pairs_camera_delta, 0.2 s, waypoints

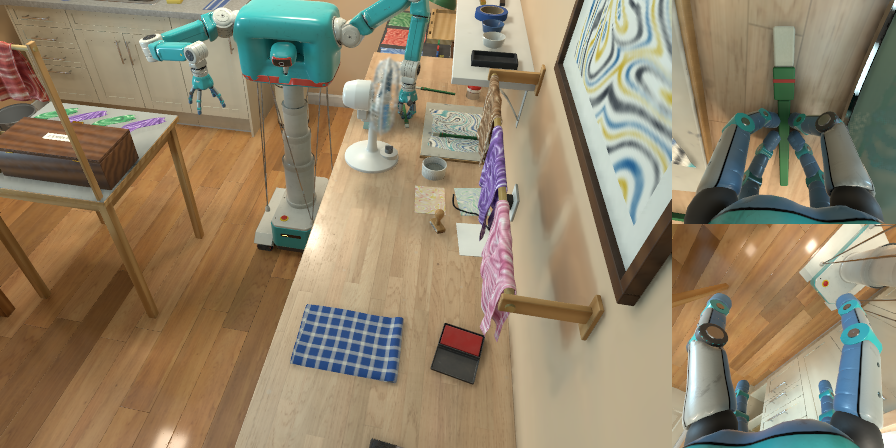R -529 -496 1963, 1 73 68, 98 14 -16, 126, tips 0 -73 123, 72 0 123, 0 72 123, -72 0 123. L 303 -472 2082, 1 73 68, -72 48 -50, 16, tips 0 15 122, 15 0 122, 0 -15 122, -15 0 122. Base. Camera 2011, -1 -73 -69

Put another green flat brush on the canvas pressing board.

R: position x=+0 y=+0 z=+0 rotation rx=+0.1 ry=-0.5 rz=-0.4 index index_x=+0 index_y=+0 index_z=+0 middle middle_x=+0 middle_y=+0 middle_z=+0 ring ring_x=+0 ring_y=+0 ring_z=+0 | L: position x=+1 y=-7 z=-6 rotation rx=+0.1 ry=+0.0 rz=+0.0 grip=-15 thumb thumb_x=+0 thumb_y=-8 thumb_z=-4 index index_x=-12 index_y=+0 index_z=-6 middle middle_x=+0 middle_y=+11 middle_z=-6 ring ring_x=+11 ring_y=+0 ring_z=-5 | base forward=-1 left=+0 turn_left=+0.0
